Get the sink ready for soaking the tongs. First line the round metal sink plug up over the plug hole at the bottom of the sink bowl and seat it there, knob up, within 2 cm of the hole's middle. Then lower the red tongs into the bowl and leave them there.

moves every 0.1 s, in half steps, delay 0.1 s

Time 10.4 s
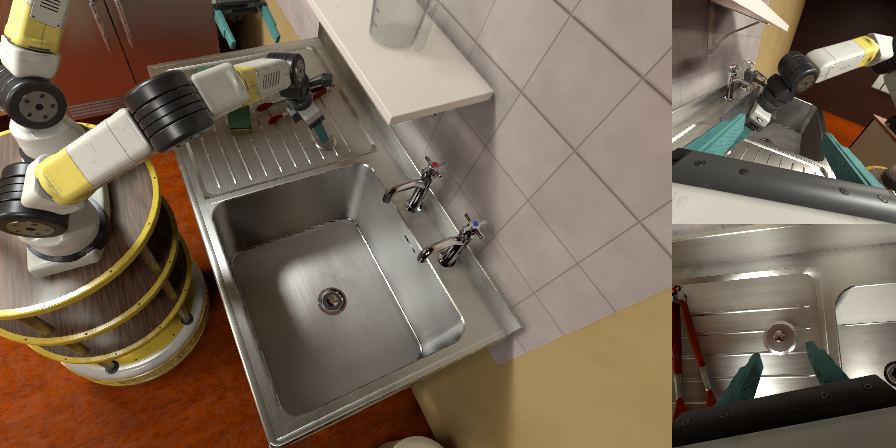C558 R517718457534592522555499417063e452624370 L473667479546527416414489449110e380609486

R529544523
R523540519
R515530511
R508520503
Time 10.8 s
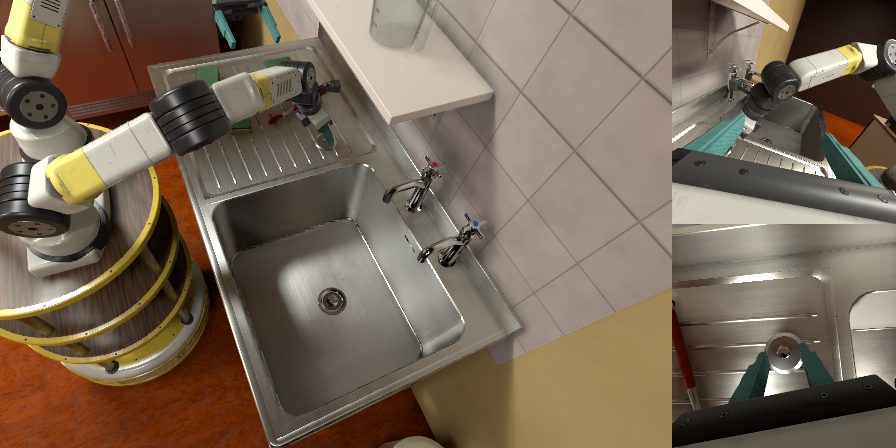C558 R523727462533592522555500417043e457633376 L473667479546527416414489449110e380609486

hold
R497500499
R497498499
hold
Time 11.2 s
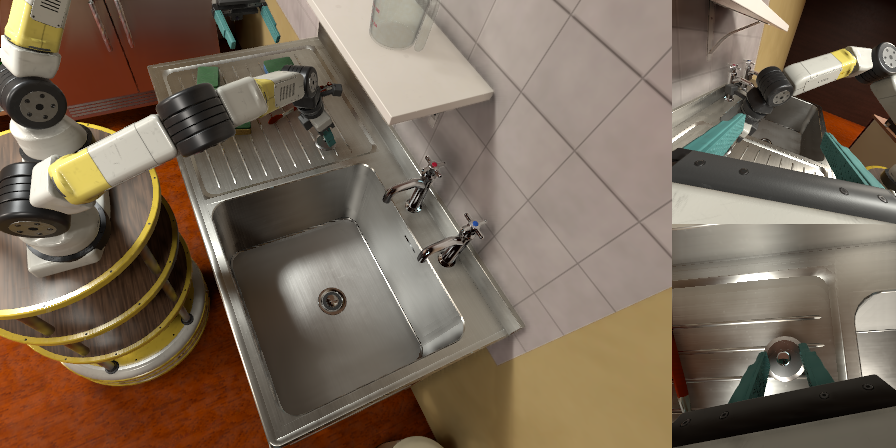C558 R524730463534592522555499417043e458635377 L473667479546527416414489449110e379609486

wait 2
R499498498500500500460 L499498496500500500466
R499498498500500500460
R497498499500500500460
R497498499502500499465
L497500499
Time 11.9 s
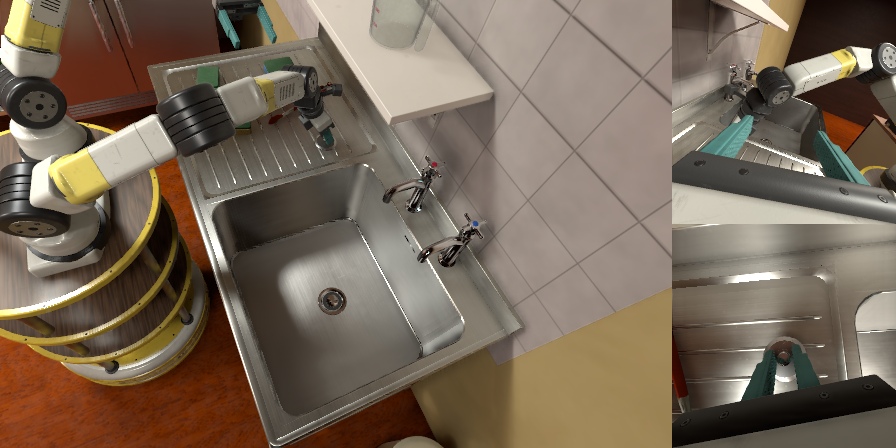C558 R524730463534592522555499417019e458635377 L473667479546527416414489449078e380609486

R499498496500500500500
R499492496 L503504501500498500500
R494482496 L510514503501494504500
R492464486 L516524507503488507500
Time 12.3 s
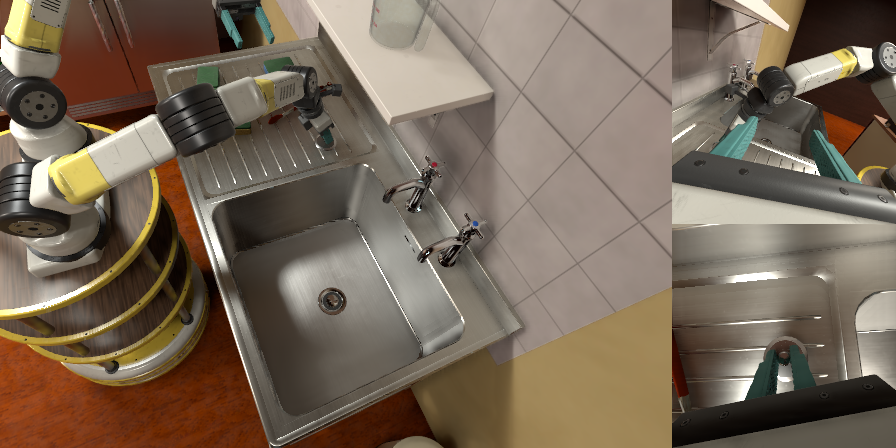C558 R524729462534591522555500417019e458634377 L474668479547527416415489448076e380609486

R492446469500502500500 L521532509505478513500
R500444446500506500500 L522534511507470517500
R509458421500510500500 L520530511507468519500
R520476404501514502500 L520528511507470519500
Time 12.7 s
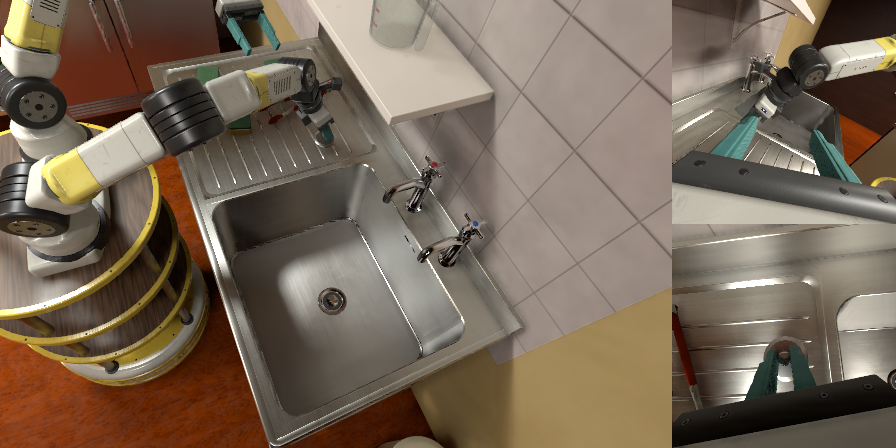C558 R523720456535591521554499416019e455628371 L478674481556534424425483437076e379607484

R526486397501516502500 L520530511505470517500
R527496396500518500500 L518528512505468517500
R526504397500518500500 L516528513507468519500
R522518399498520501500 L515528511507470519500
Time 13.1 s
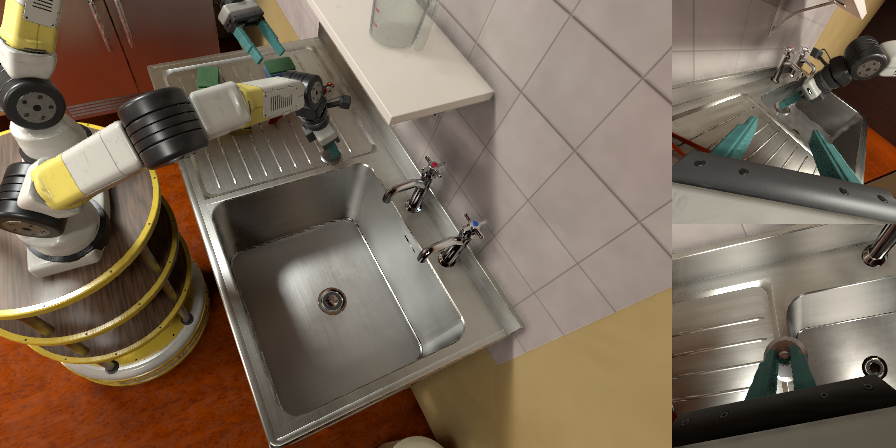C558 R528717435536591518543500410019e451622359 L482681484566545440444477421076e377603479

R519532402498520501500 L515530511507470519500
R517548409499518498500 L516528513507468519500
R513558415499518498500 L514528514507468519500
R507568422500520500500 L514528514505470517500
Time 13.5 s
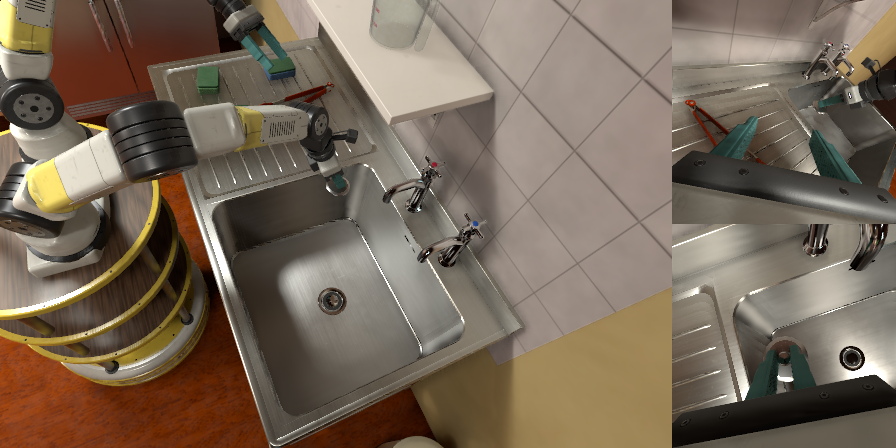C558 R533724414538592512530500405019e450622351 L486687487571557459467475409076e376600473

R504576429500520500500 L514528514505470517500
R502582435500518500500 L512530514507470519500
R501584439500518500500 L512528513507470519500
R498586442500518500500 L512528513506468519500
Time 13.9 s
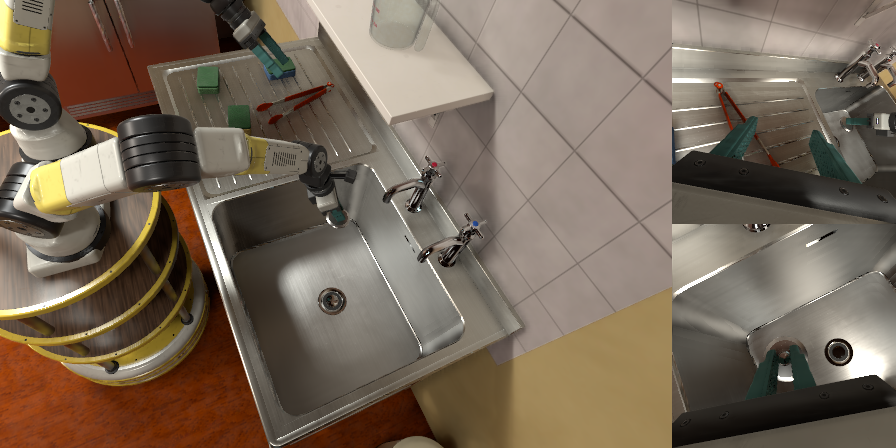C558 R535740398540592506516500401019e452625349 L490694490570568477492476403076e378599468

R500586446499518498500 L512528513506468519500
R500586446499516498500 L512528513507470519500
R497586445500512500500e529548503 L510528513507470519500
R496584448500508500500e529552497 L510528513505468517500
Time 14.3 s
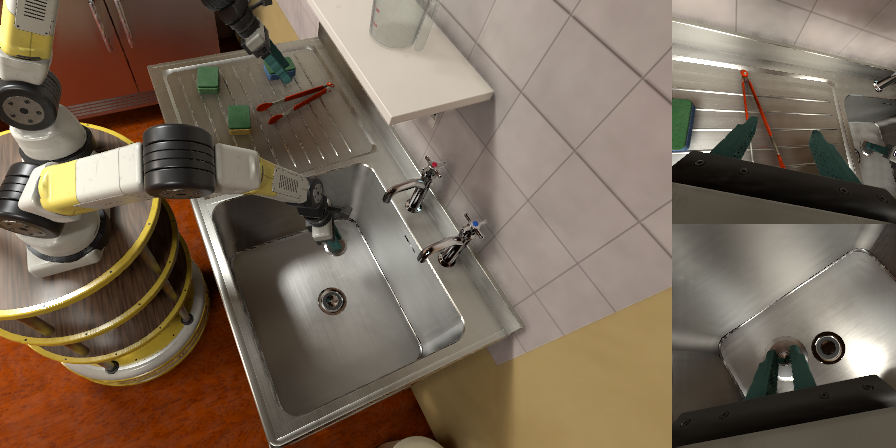C558 R535760386540592501503500400019e458633351 L493700493562578496518481403076e384599461

R498578451 L510528513505468517500
R500560461 L510528513507468519500
R498538475 L509528512507468519500
R497520486 L510530513506470519500e583550417
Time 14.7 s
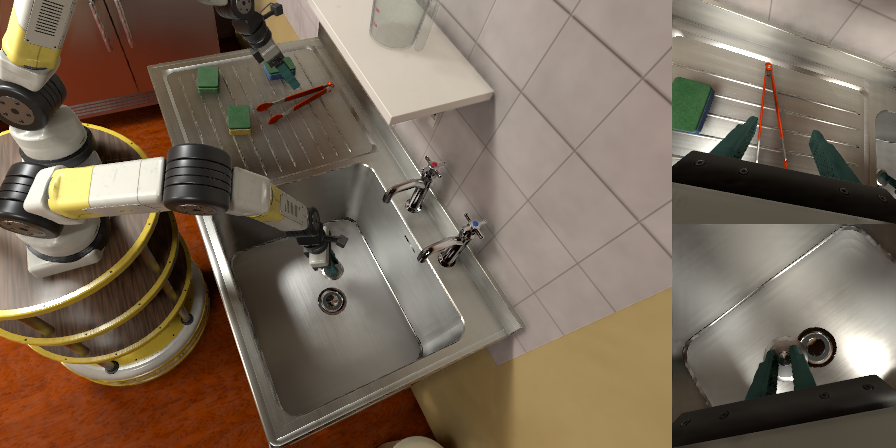C558 R535777376540592500500500400019e463642350 L495707496550586513542489410076e397602447

L514536518505470517500e590568419
L517534515505476513500e578568436
L513528510505488507500e556554462
L507518508e534536482
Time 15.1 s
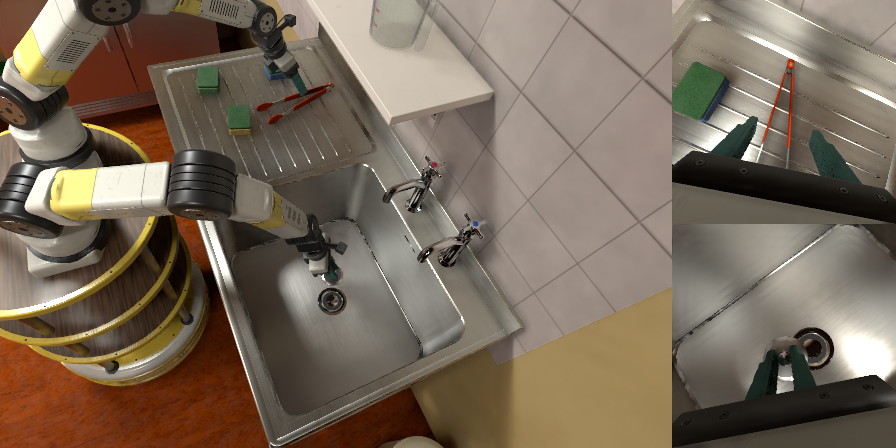C558 R535780374540592500500500400019e464644350 L499714499534590526561500421076e415616429

L501508504500498500500e517518495
R498498501
R498498501
hold
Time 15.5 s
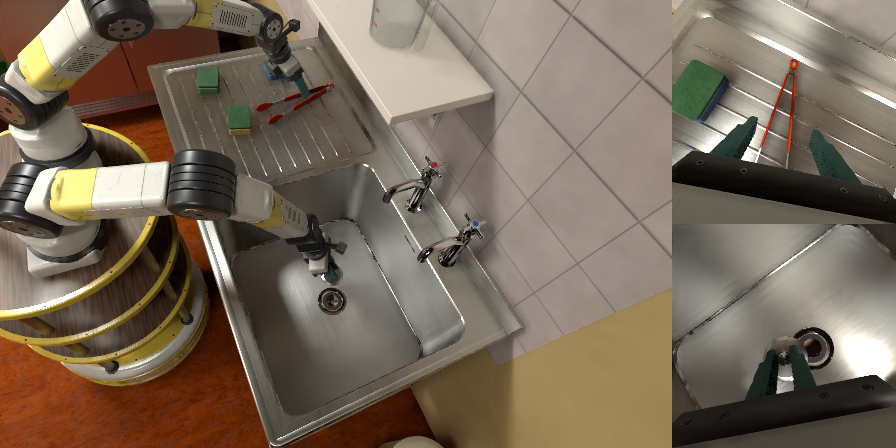C558 R535779374540592500499500400019e464644350 L500716500533590527562500422076e417618428

hold
hold
R495498504 L494498502
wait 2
R496498501
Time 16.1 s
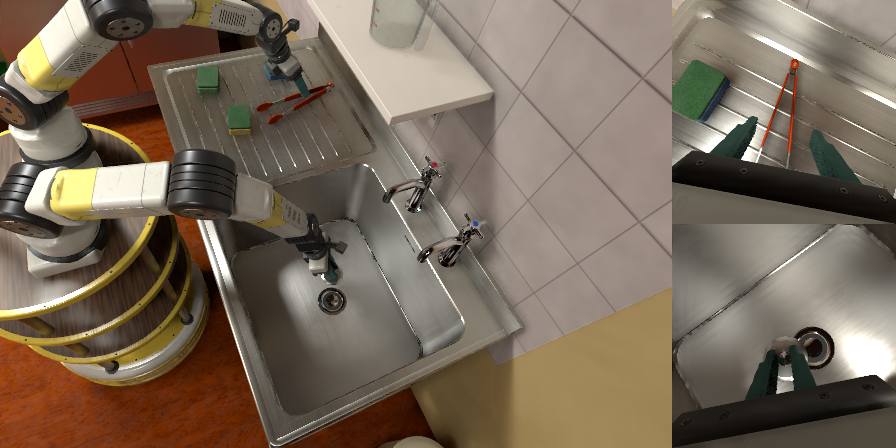C558 R535780374540592500500500400019e464644350 L500716500534590527562500422076e417617429

hold
L498498501500500500482
R499504492 L501504504
R501514482 L506514510e519522503
R503534464 L513530516e533540502
R507552448 L520546522500502500500e544556502
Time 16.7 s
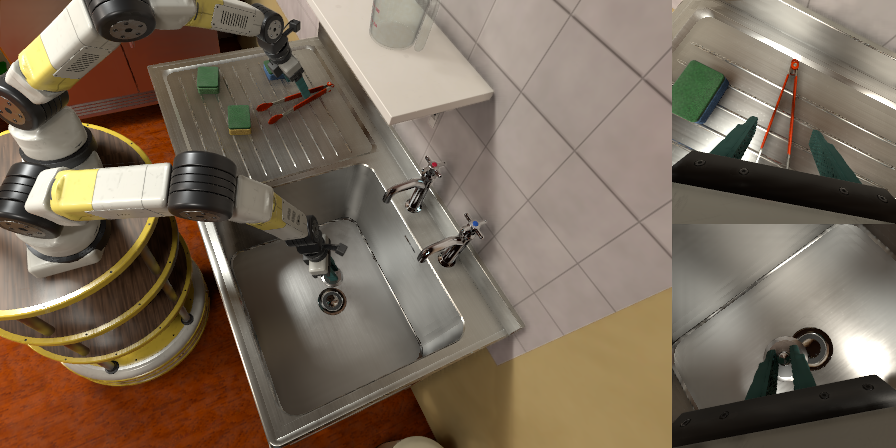C558 R536781373540592500500500400019e464645349 L501718501533590527562500422076e418619429

R506562446 L518552519e540552508
R503564460 L512548513e529540512
R502550478 L506534509
R500534489 L502524506
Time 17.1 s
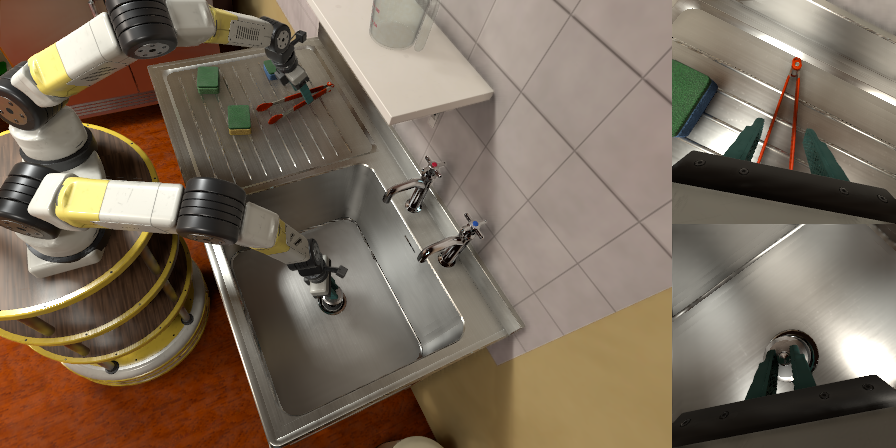C558 R537794362540592500500500400019e467656343 L505728505533591526561500421058e426628430

R496526495 L499512503
R497524497
R496526500
R496534500
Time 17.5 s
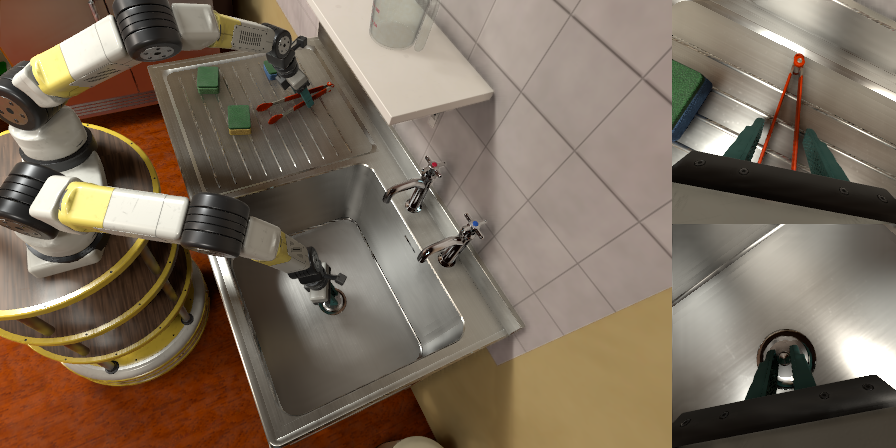C558 R538800361541591500500500400019e468662341 L505732505534590526561500421058e427630431

R496538500
hold
hold
hold
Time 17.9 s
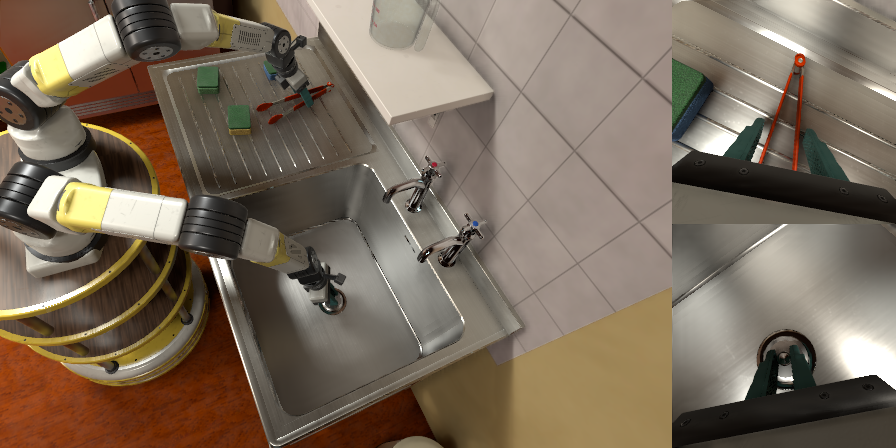C558 R538800361541591500500500400019e468663340 L505732505534590526561500421058e427631431

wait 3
L501500497
hold
L501498497
hold
hold
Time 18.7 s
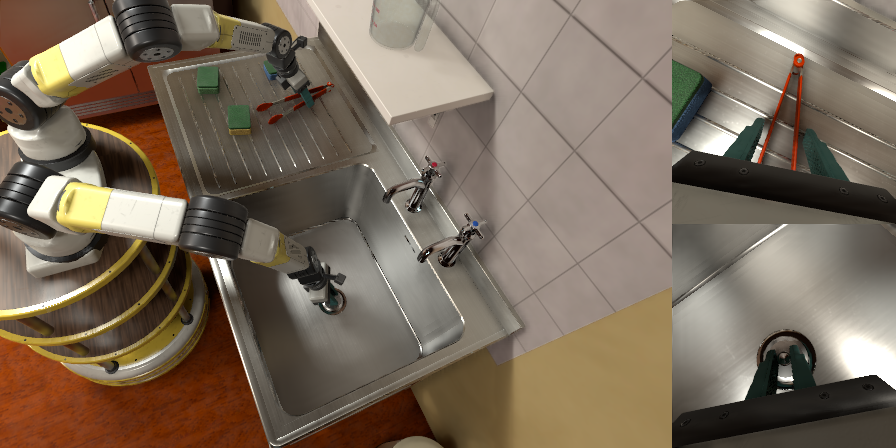C558 R538800361542591500500500400019e468663340 L506732505534590526561500421058e427631431

R496518500501500502510 L497498499500500500460
R496504500501500502508 L497498499500500500460
R496500500 L497498499500500500460
hold
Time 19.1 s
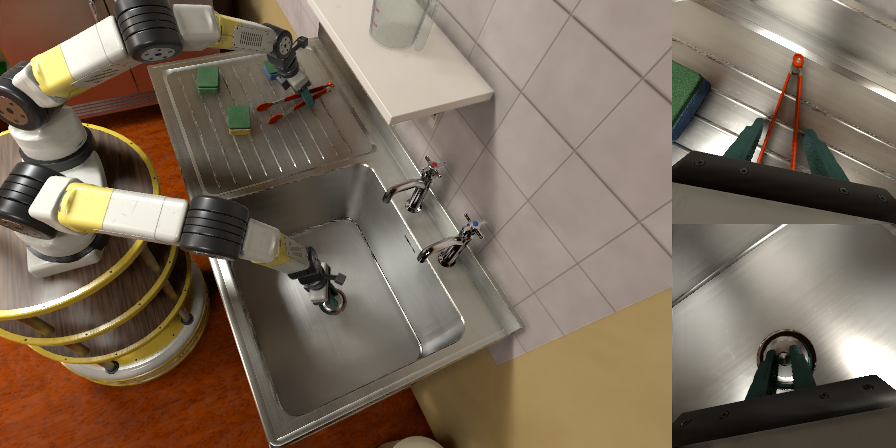C558 R538800361541591500500500400019e468662340 L506732505533591526561500421054e427631431

L496498500500500500460
L496498500499500498490
L496498501499500498491
L496498501500500500490
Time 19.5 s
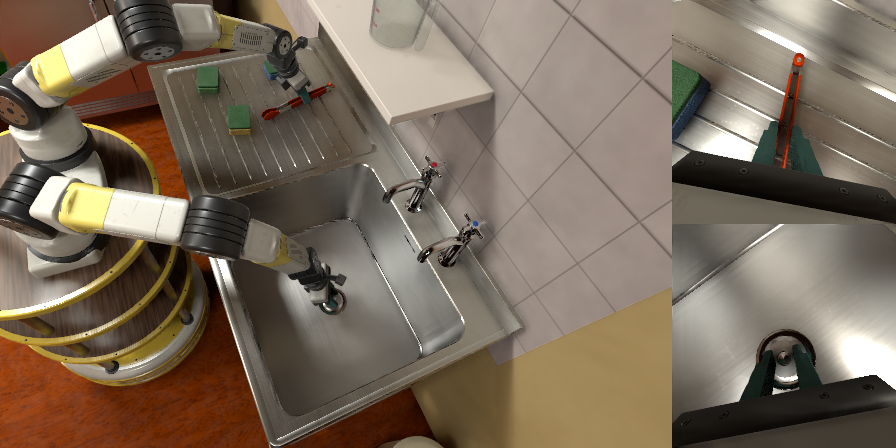C558 R538800361541591500500500400027e468662340 L506732505534590526561500421019e427630431

L498498501500500500491
hold
L498498501500500500494
L496498501500500500494
L496498501500500500494
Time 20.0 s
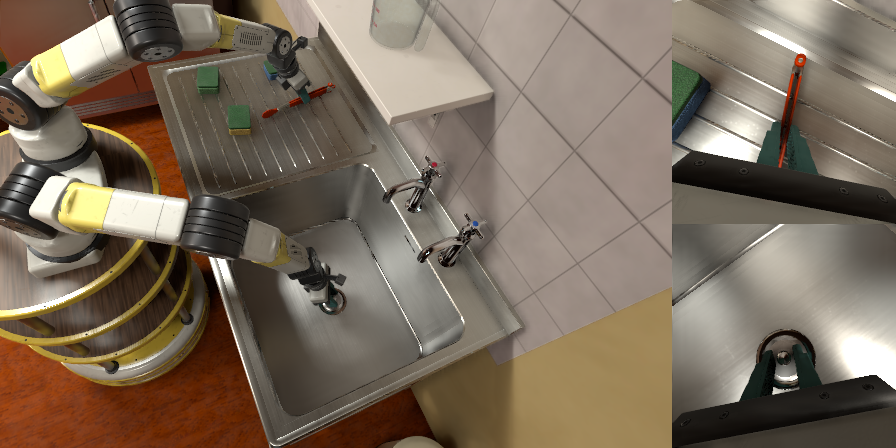C558 R538800361541591500500500400027e468662340 L506732505534590526561500421012e427630431

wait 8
L496498501
hold
hold
R496486500500500500523 L496484501
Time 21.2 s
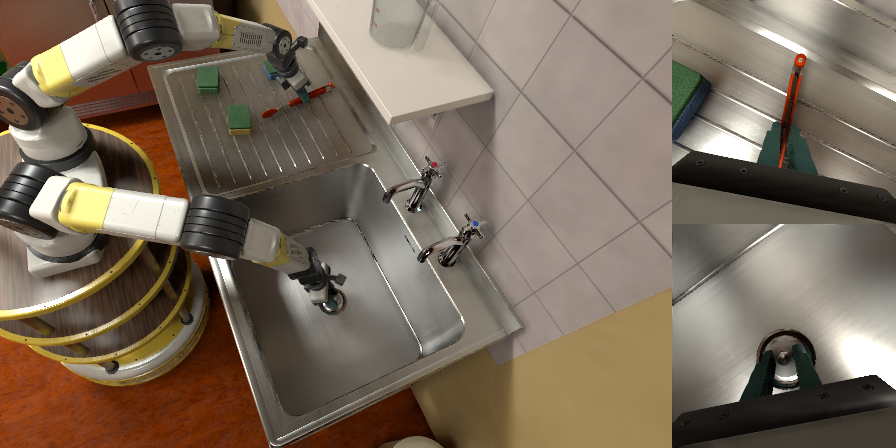C558 R538800361541591500500500400027e468662340 L506732505534590526561500421012e427630431

R496472500 L497468499
R496458501 L499442492
R498448501 L504426479500504500500
R496432491 L515436447500512500500
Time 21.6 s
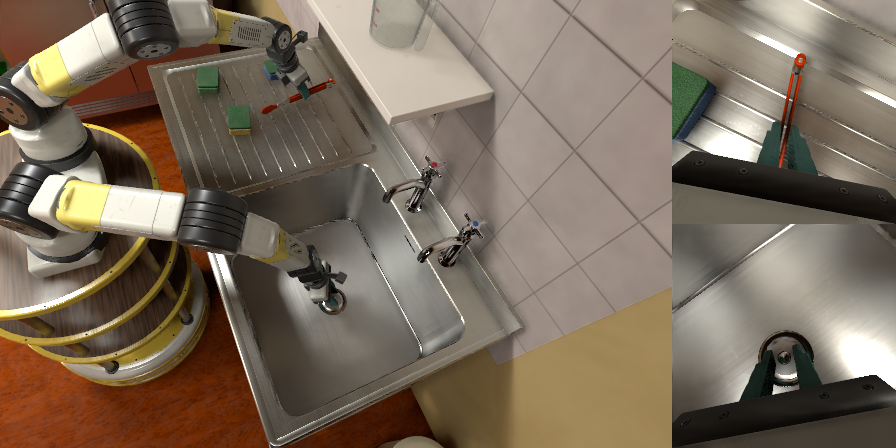C558 R538795361541591500500500400031e467657341 L506725504534590526561500421012e425628430

R494420474 L527462416500518500500
R492420454499504496500 L531482399500522500500
R492426436497508493500 L531492395500526500500
R490428426498512490500 L533498394500528500500
